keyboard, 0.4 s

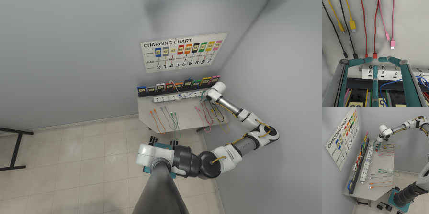R 383 1021 467, -5 99 16, -96 -9 28, 22, tips 0 -18 199, 15 9 199, -15 9 199. Base. Camera 1080, -1 93 36, 100 1 0

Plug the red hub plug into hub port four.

> f13 w1
